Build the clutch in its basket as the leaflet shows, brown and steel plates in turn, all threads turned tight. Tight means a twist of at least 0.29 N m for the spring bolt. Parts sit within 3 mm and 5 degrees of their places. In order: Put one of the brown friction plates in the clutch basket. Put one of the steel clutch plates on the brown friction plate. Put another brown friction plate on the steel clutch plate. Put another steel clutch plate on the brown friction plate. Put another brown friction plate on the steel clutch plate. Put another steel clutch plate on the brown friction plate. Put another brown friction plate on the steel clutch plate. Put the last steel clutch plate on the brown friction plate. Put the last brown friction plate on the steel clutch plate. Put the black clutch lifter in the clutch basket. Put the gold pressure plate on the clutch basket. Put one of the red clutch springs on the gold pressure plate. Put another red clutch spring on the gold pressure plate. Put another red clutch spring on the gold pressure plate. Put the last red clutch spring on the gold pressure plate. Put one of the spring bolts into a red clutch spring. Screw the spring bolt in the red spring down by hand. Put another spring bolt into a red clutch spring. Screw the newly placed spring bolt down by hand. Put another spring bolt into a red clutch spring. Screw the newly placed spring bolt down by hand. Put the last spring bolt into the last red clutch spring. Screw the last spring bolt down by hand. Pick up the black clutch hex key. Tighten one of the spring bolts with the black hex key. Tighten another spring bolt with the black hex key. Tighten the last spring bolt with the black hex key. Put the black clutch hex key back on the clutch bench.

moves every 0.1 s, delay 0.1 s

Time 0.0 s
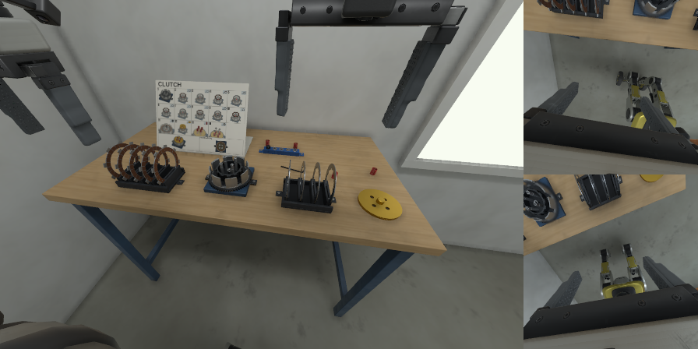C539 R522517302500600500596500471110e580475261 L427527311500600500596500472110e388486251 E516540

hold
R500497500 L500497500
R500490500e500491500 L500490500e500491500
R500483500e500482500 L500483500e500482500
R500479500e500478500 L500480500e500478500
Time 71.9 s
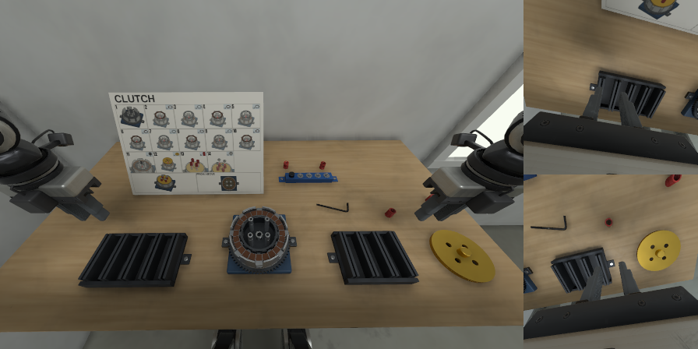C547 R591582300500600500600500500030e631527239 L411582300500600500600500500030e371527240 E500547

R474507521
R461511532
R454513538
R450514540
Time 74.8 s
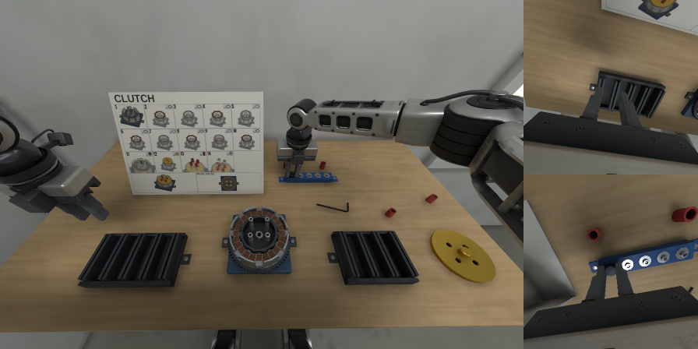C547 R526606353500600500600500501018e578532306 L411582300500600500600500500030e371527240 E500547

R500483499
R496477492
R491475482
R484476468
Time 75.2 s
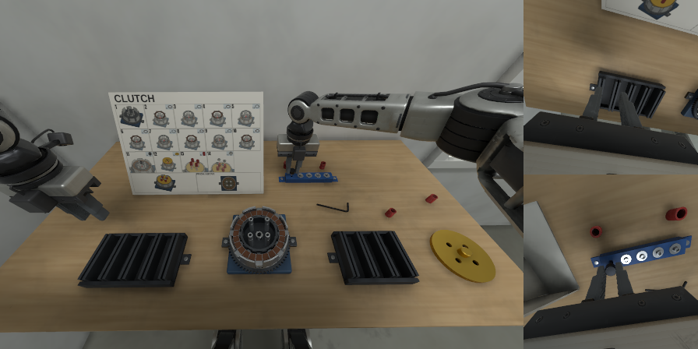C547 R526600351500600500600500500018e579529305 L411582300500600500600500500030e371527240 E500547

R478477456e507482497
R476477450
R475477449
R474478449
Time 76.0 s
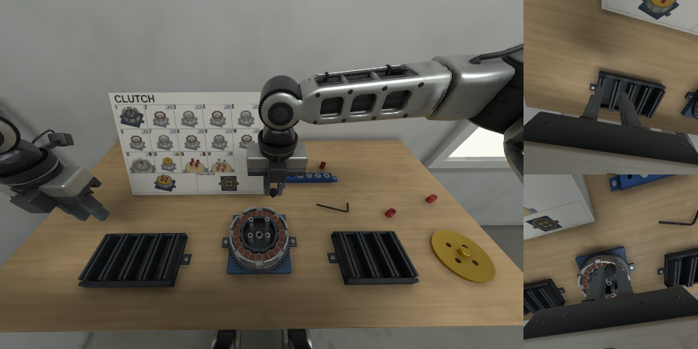C547 R507580313500600500600500501018e578516305 L411582300500600500600500500030e371527240 E500547

R486502471
R490512480
R493516486
R496511492
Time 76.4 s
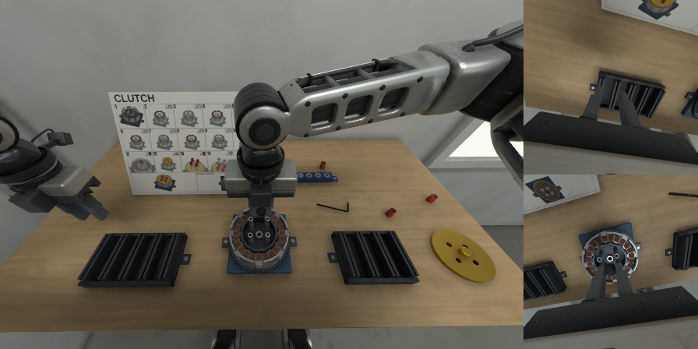C547 R500580299500600500600500501018e570515307 L411581300500600500600500500030e371527240 E500547

hold
hold
hold
R500511500
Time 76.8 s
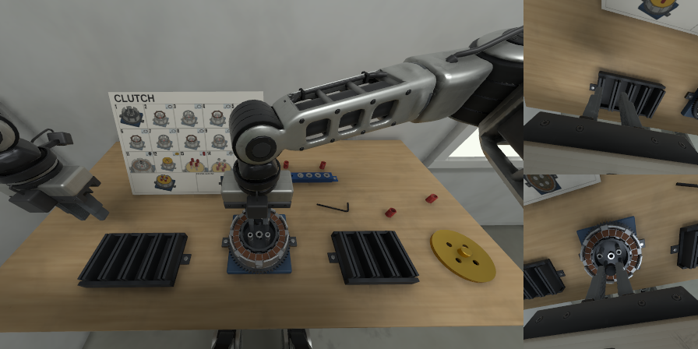C547 R499582298500600500600500501018e570515307 L411581300500600500600500500030e371527240 E500547

R500523500
R501528499
R501525499
R500518500
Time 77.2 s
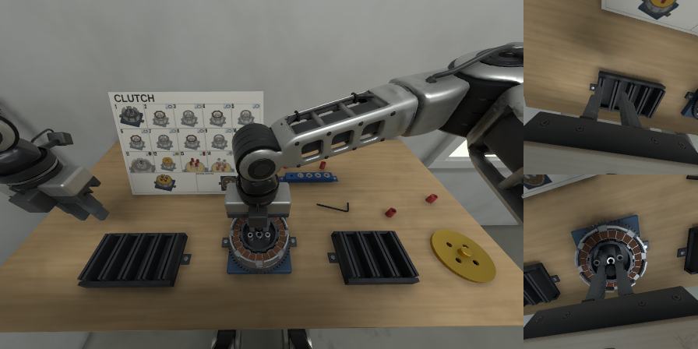C547 R500592297500600500600500501018e569521308 L411581300500600500600500500030e371527240 E500547

R500511500
hold
R500501500
hold
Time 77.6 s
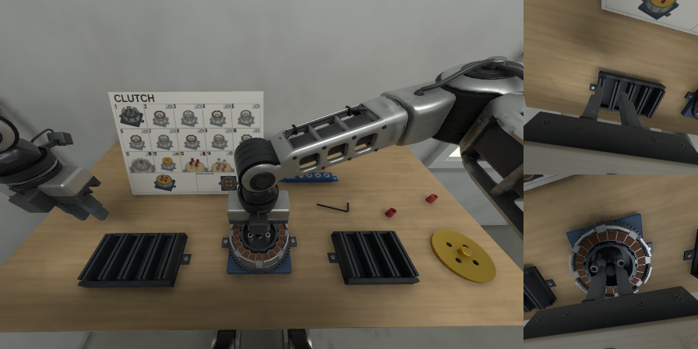C547 R500595297500600500600500501018e569523308 L411581300500600500600500500030e371527240 E500547

hold
R500504500
R500507500
R500506500
R500502500500500500510
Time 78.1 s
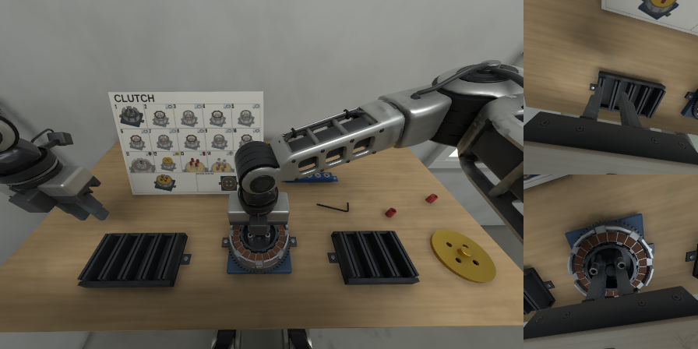C547 R500597297500600500600500501018e568524308 L411581300500600500600500500030e371527240 E500547

R500500500500500500508
hold
hold
R500498500
R500485500
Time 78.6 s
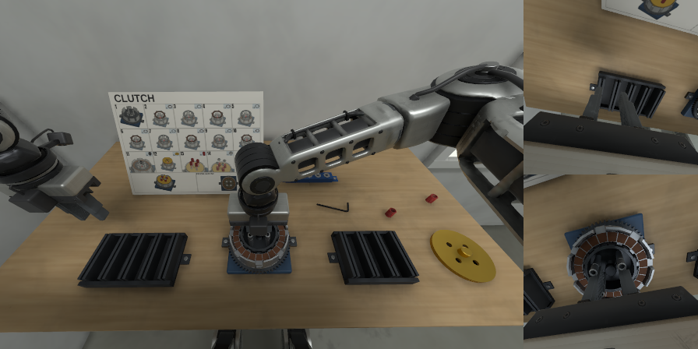C547 R500598297500600500600500501026e568524308 L411581300500600500600500500030e371527240 E500547

R500472500e502480498
R500467500e504479498
R500470500e504484498
R500482500e503491499
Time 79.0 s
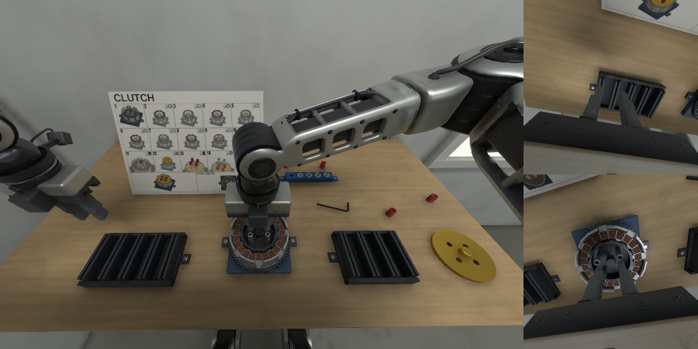C547 R499586297500600500600500501026e570517307 L411582300500600500600500500030e371527240 E500547

R500494500e499495499
Re500499500
hold
hold
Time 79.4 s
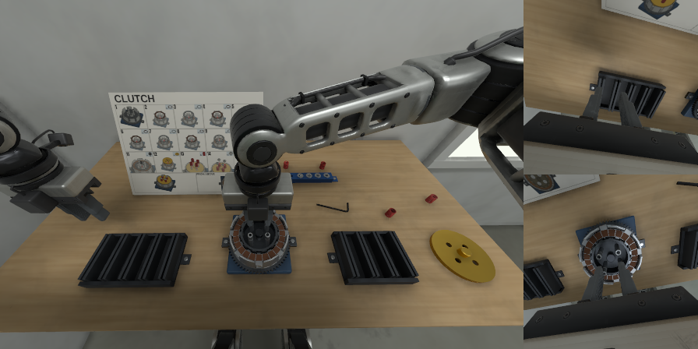C547 R500583297500600500600500501026e570516307 L411582300500600500600500500030e371527240 E500547

R517503501500500500510
R535505502500501500500
R552507503
R561508503500502500500
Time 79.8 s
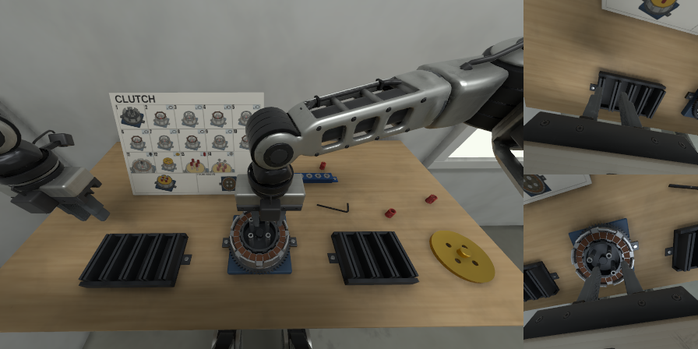C547 R509585298500600500600500500036e583517303 L411582300500600500600500500030e371527240 E500547

R565509503e564503466
R565509503500502499500e559503460
R565508502500503499500e557506452
R565509501e552508446
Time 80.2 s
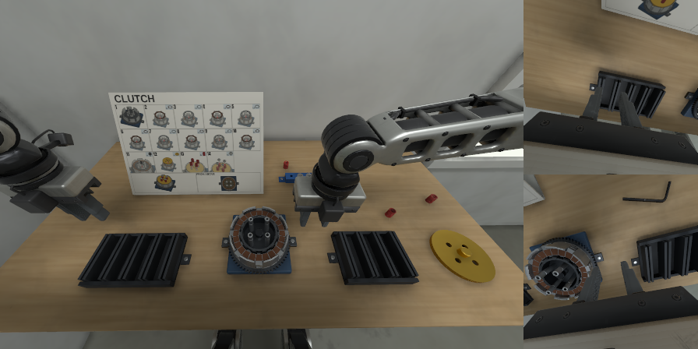C547 R537589299500600500600500497036e610519286 L411582300500600500600500500030e371527240 E500547

R565509500500502500500
R565509498500502499500
R565509495499503499500
R565509494
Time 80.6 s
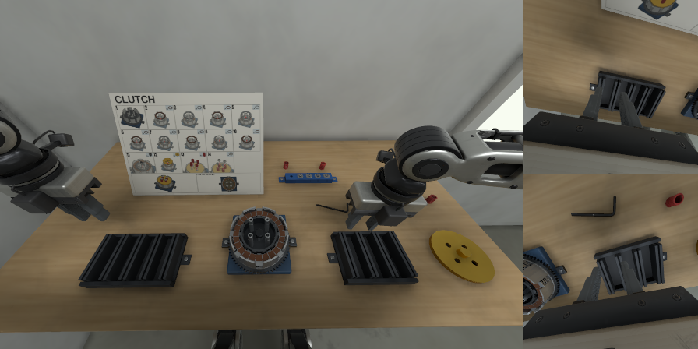C547 R561592299499600500600501494036e624523266 L411582300500600500600500500030e371527240 E500547

R565509492500502499500
R565509490500502499500
R565509490500502499500
R564509489500502499500e498510452
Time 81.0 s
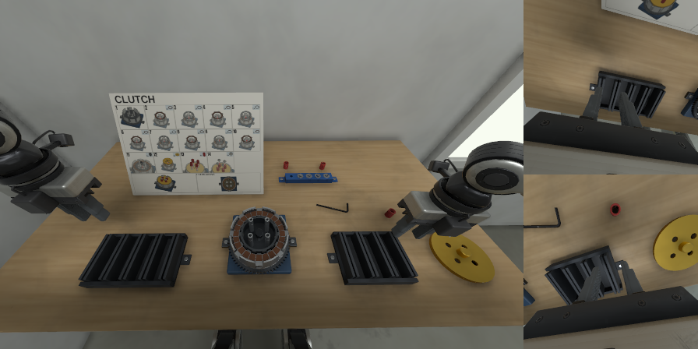C547 R589596296500600500600500491036e631528239 L411582300500600500600500500030e371527240 E500547

R564509489500502499500e496511462
R561508490500502500500
R550507491500502500500
R537505493
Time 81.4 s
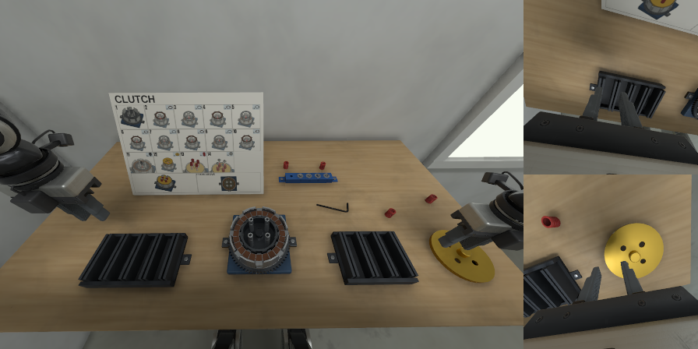C547 R619600290499600500599501487036e629532220 L411582300500600500600500500030e371527240 E500547

R520502497
hold
hold
hold
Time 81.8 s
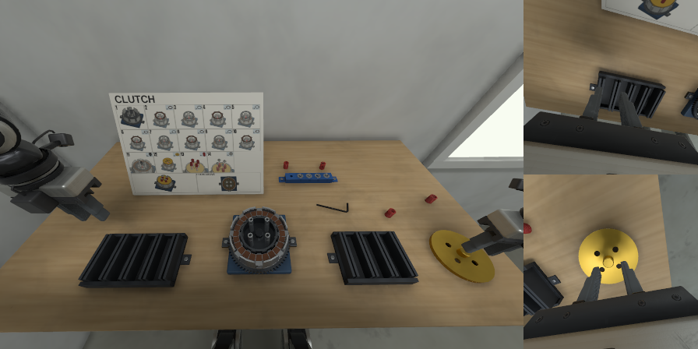C547 R626601289499600500599501487036e629532218 L411582300500600500600500500030e371527240 E500547

R500500500
hold
R499505501
R497513502
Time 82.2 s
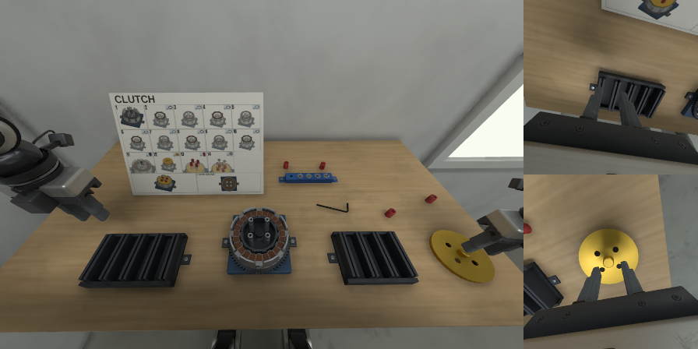C547 R626602289500600500599500487036e629532219 L411582300500600500600500500030e371527240 E500547

R497518503
R499519501
R500514500
R500506500
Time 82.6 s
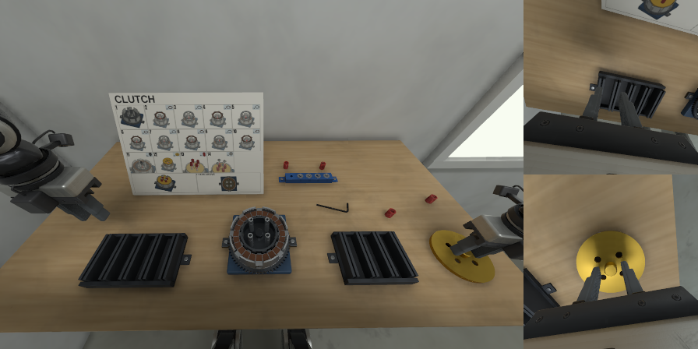C547 R625609290500600500599500487036e630531222 L411582300500600500600500500030e371527240 E500547

R500502500500500500464
hold
hold
hold
